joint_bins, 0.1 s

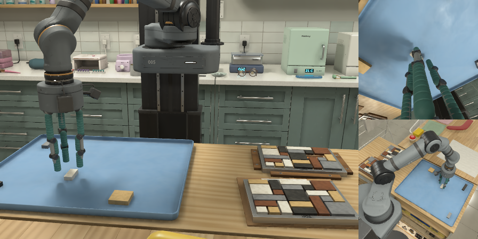R joints -29 62 58 85 -12 44 -47, 560 -162 46, 0 -1 -100, 4 -100 1, 45. Torso joints 863. Base. Camera 1324 215 406, -95 -12 -30, -12 99 0

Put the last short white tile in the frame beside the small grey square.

128 128 129 128 128 127 128 89 128 128 128 128
